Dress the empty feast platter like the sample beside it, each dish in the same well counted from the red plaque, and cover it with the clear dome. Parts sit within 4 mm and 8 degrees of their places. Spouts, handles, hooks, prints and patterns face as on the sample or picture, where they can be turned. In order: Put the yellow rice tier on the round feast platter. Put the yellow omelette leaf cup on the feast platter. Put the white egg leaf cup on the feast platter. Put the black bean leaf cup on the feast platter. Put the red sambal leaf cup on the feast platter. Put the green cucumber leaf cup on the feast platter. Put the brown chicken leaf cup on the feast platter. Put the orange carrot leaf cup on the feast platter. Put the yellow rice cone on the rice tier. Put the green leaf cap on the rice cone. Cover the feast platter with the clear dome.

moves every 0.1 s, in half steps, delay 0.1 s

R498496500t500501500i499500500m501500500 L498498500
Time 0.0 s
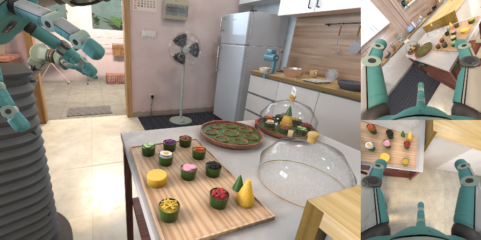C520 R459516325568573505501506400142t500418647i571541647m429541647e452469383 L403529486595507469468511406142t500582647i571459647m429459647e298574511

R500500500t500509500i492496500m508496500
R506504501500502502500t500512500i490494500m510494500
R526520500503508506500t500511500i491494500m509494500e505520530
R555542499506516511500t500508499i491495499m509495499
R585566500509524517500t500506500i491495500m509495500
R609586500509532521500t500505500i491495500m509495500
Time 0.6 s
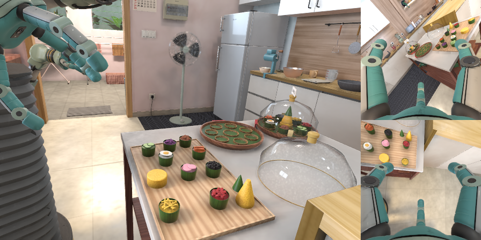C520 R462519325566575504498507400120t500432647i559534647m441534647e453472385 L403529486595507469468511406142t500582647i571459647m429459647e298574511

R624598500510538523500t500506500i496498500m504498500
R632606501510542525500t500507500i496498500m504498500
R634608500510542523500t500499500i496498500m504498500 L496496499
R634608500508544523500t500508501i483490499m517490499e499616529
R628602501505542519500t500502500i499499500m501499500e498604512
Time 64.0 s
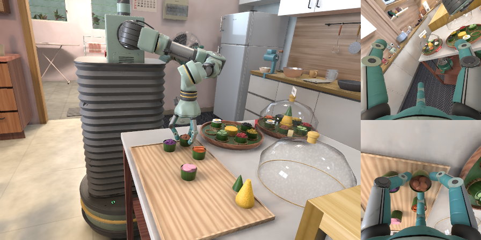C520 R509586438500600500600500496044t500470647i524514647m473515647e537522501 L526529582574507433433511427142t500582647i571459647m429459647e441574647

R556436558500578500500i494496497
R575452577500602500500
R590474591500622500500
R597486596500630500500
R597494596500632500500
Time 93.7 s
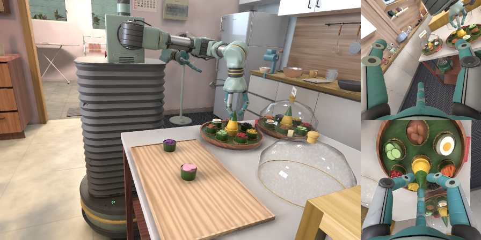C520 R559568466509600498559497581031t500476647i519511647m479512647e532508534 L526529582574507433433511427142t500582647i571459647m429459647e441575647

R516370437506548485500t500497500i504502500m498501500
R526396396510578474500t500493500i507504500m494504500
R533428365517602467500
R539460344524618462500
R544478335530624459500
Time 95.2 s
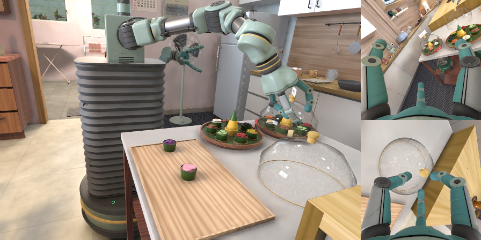C520 R583546390562578493533466412046t500469647i527516647m474516647e531481460 L526529582574507433433511427142t500582647i571459647m429459647e441574647

R516514487
hold
hold
hold
hold
hold
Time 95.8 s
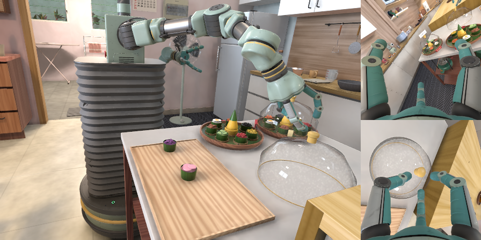C520 R585549388563577493529468410046t500469647i527516647m474516647e531483458 L526529582574508433433511427142t500582647i571459647m429459647e441574647

hold
R497494505
hold
R497494505
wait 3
R508508501502500498500
R518520499
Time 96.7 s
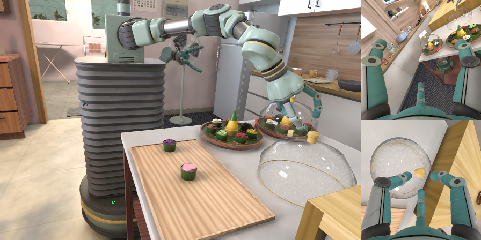C520 R586548389563577493529468410046t500469647i527516647m474516647e531483459 L526529582574507433433511427142t500582647i571459647m429459647e441574647

R532536497
R538546496
R536540496500500498500
R526532498t500506500i496497500m504497500
R514516500i495497500m505497500
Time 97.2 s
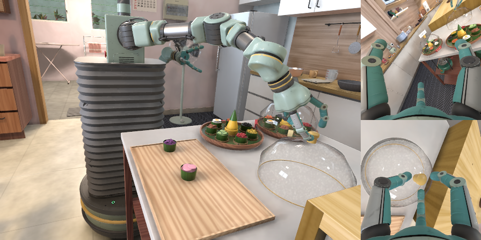C520 R592556388564576493529468410044t500470647i526515647m474515647e531491455 L526529582574508433433511427142t500582647i571459647m429459647e441574647

R507508503t500506500m505497500
R502502502t500506500i495497500m505497500
Rt500506500i495497500m505497500
R498500500t500506500i495497500m505497500
R498500500t500506500i495497500m500500499
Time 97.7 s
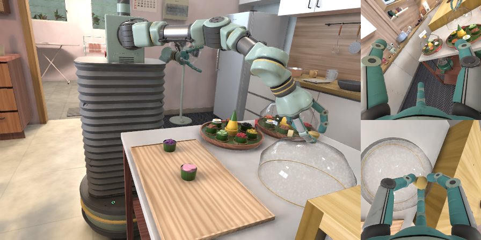C520 R594558388564576493529468410028t500479647i519511647m480512647e530493455 L526529582574507433433511427142t500582647i571459647m429459647e441574647

Rt500501499i495497500
R496500501t500505498i496497498m506496498
R496500501t500510495i489493494m514491494
Rt500516493i482489489m521487490
R496496503t500516492i480488488m521487489
R496490503m520488489
R497474505
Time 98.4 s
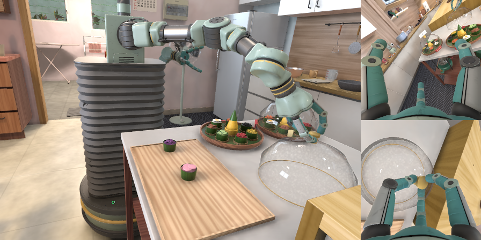C520 R594558388565576493528468410023t500482647i517510647m483511647e530493455 L526529582574508433433511427142t500582647i571459647m429459647e441574647

R495456509500498500500t500513494i483491490m517490491
R489430522500496500500t500512495i485492492m515491493e504446522
R482410537500494500500t500511495i486492492m514491493e504422536
R471394559500492500500t500512494i485492492m515490492
R462386575500490502500t500514494i483491491m518490491
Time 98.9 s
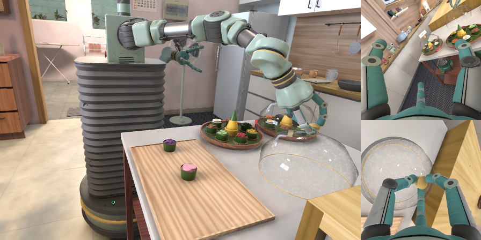C520 R593551390564576494530468410023t500482647i517510647m482511647e531487458 L526529582574508433433511427142t500582647i571459647m429459647e441574647

R458386590500488502500t500515492i482490489m520489489
R455392597500486502500t500516492i481489488
R453408599500486500500
R451428599500486500500i481489489m520488489
R451452599500486500500
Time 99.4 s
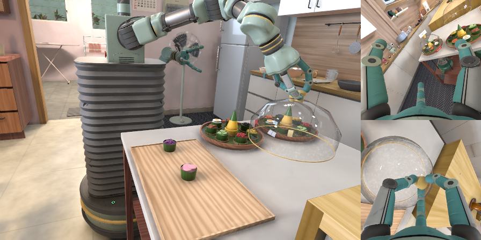C520 R585531406564577499537468413023t500482647i516510646m482511647e531467473 L526529582574507433433511427142t500582647i571459647m429459647e441575647

R451470599500486502500
R452482601500486502500
R452488601500486502500
R452490601500486500500
R452492601500484500500
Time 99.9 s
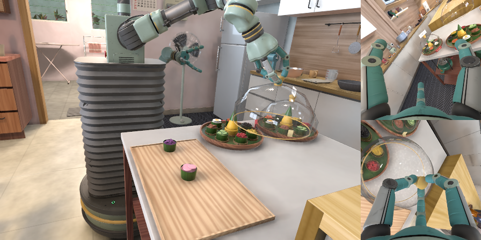C520 R576525427563577505545468417023t500482647i516510646m482511647e529456491 L526529582574508433433511427142t500582647i571459647m429459647e441575647

R452494601500484500500
R452494601502484500500
R453498599502486500500
R453504599502486500500
R453518597500486500500
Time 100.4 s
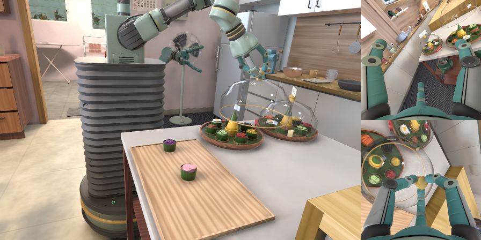C520 R568524444563577511552468421023t500482647i516510646m482511647e527452502 L526529582574507433433511427142t500582647i571459647m429459647e441575647

R455532595500486498500
R459550586500488498500
R465562571500490500500
R474572551
R481572532500496500500
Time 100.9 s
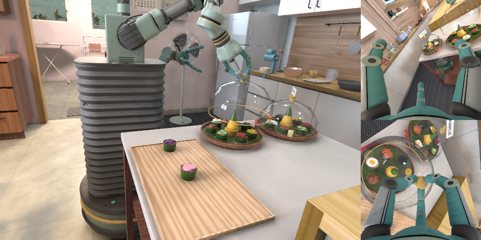C520 R560531462563576516558467426023t500482647i516510646m482511647e525453514 L526529582574507433433511427142t500582647i571459647m429459647e441575647

R488564516t500515493m521489489
R493552505502498500500
R496534503
R496520501
hold
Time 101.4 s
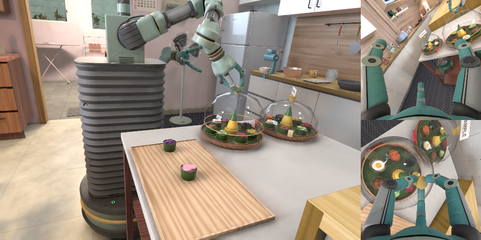C520 R558543466562576518560468427023t500482647i516510646m482511647e529460513 L526529582574507433433511427142t500582647i571459647m429459647e441575647

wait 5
R498496498
hold
hold
R498508498498500500500
R496522499496500501500
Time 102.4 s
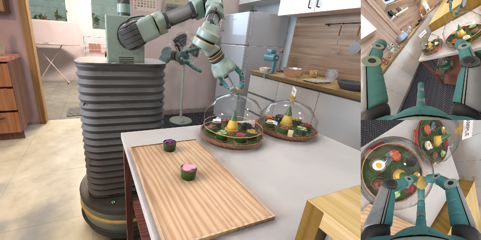C520 R558545466562576518560468427023t500482647i516510646m483511647e530461513 L526529582574507433433511427142t500582647i571459647m429459647e441575647

R496540499
R496550501496502501500
R496544501
R498532500t500511495i485492492m516491492
R496518501t500504499i495497498m506497498
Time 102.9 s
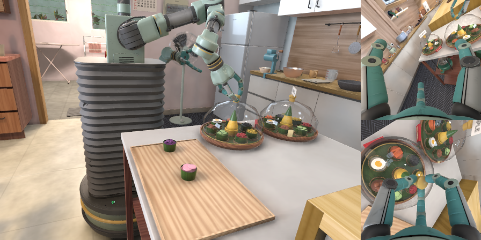C520 R558553466562577516560467427023t500482647i516510646m483511647e533467513 L526529582574507433433511427142t500582647i571459647m429459647e441575647

R498508498t500499500i501500500m499500500
Rt500498500i502501500m498501500
R498500498t500497499i502502499m497502499
Rt500497499i503502499m497503499
Rt500489500i508505500m493504500
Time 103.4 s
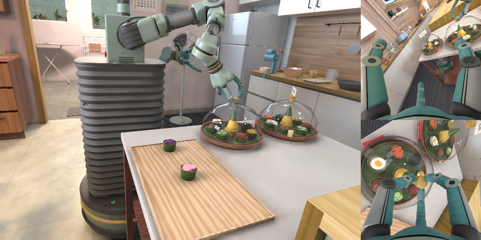C520 R558555466562577515560467427029t500479647i519511646m480512647e533469512 L526529582574507433433511427142t500582647i571459647m429459647e441575647

R498496500t500491500m494503500
R498494500t500494500
R496492501i502501500
R496490501
R492486499
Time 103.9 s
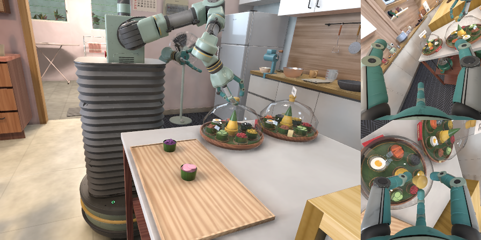C520 R557554466562577515560467427045t500470647i526515646m474516647e533468512 L526529582574507433433511427142t500582647i571459647m429459647e441575647

R485478496
R468448493
R453414487
R441378483
R437364484t500496500i504502500m496502500
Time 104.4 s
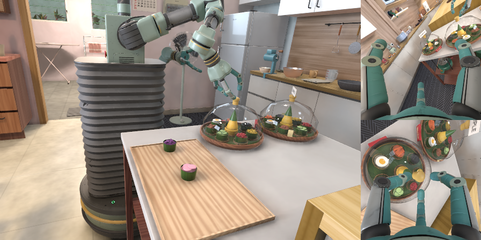C520 R552544464562577515560467427045t500470647i526515646m474516647e530460512 L526529582574507433433511427142t500582647i571459647m429459647e441575647

R447384488t500492500i507504500m493504500
R462418492
Rt500495500
R491480497
hold
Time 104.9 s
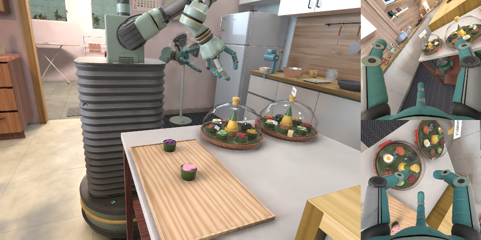C520 R545529462562577515560467427061t500462647i533519647m467519647e523449512 L526529582574507433433511427142t500582647i571459647m429459647e441575647

hold
hold
hold
hold
hold
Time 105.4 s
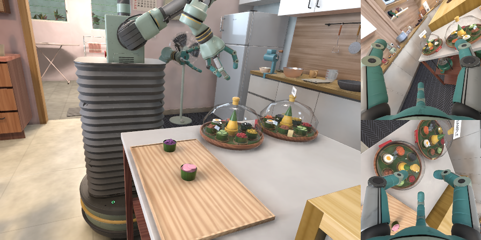C520 R545528462562577516560467427061t500461647i533519647m467519647e523449512 L526529582574507433433511427142t500582647i571459647m429459647e441575647

hold
hold
hold
hold
hold
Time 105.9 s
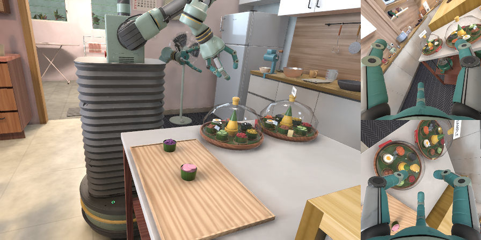C520 R545528462562577516560467427061t500461647i533519647m467519647e523449512 L526529582574507433433511427142t500582647i571459647m429459647e441575647

done
